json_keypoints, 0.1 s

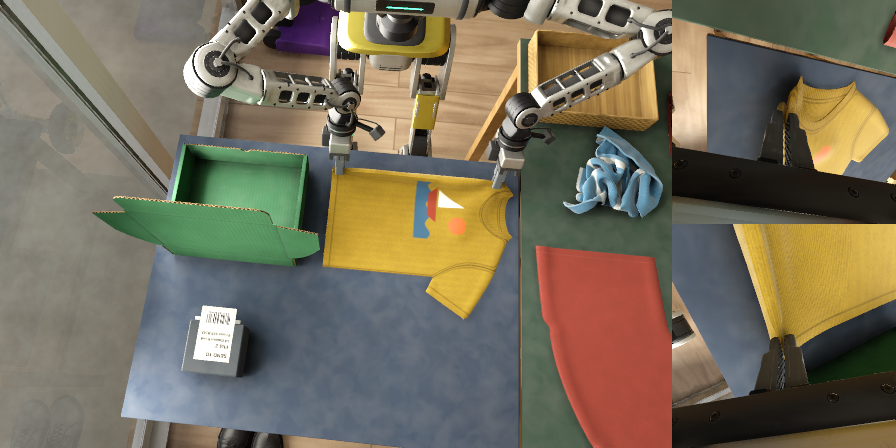R 349 -113 38, 42 0 -91, 91 -2 42, 4. L 357 269 39, 42 -1 -91, 91 -2 42, 4. Base. Camera 855 -78 1220, -29 -3 -96, -8 100 0
{"right": {"points": [299.0, -113.1, 147.2, 338.0, -113.0, 33.1, 359.9, -113.5, 43.1]}, "left": {"points": [306.2, 269.9, 147.6, 367.9, 268.7, 44.0, 345.8, 269.1, 33.7]}, "base": [0.0, 0.0, 0.000]}

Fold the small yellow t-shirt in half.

{"right": {"points": [288.6, -113.3, 137.2, 326.8, -113.4, 22.8, 349.8, -113.9, 33.3]}, "left": {"points": [295.4, 270.4, 137.0, 355.2, 269.3, 32.5, 337.1, 269.6, 24.0]}}
